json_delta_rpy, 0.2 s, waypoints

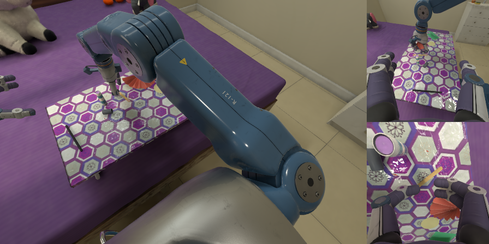R 704 -105 223, 14 -3 -99, 92 -38 14, 25, tips 0 -23 129, 12 19 131, -12 19 131. L 608 141 417, 14 -91 -38, -99 -16 1, 126, tips 0 75 145, 12 -74 147, -12 -74 147. Camera 132 -41 733, 43 -32 -84, -58 -81 1

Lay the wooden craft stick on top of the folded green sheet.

{"right": {"position": {"x": -2.6, "y": -0.5, "z": 0.1}, "rotation": {"roll": 0.7, "pitch": 1.4, "yaw": -8.5}, "grip": 0.16, "thumb": {"thumb_x": 0.0, "thumb_y": 3.4, "thumb_z": -0.5}, "index": {"index_x": 0.0, "index_y": -1.6, "index_z": -0.7}, "middle": {"middle_x": 0.0, "middle_y": -2.2, "middle_z": -0.7}}, "left": {"position": {"x": 0.0, "y": 0.0, "z": -0.1}, "rotation": {"roll": -0.1, "pitch": 0.0, "yaw": 0.0}}}
